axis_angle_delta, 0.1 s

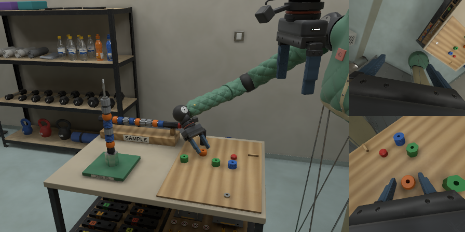R 642 -234 823, -46 54 -71, 76 65 0, 58. L 574 445 1343, 0 0 -100, 0 -100 0, 110. Base. Camera 861 1014 1503, -6 -93 -37, -100 7 -2

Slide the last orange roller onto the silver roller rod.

right position: 0.0 0.0 -1.3; rotation: -0.37 -0.44 -0.82 0.1
left position: 0.0 0.0 0.0; rotation: 0.23 0.97 0.02 0.1
base: 0.0 0.0 0.0
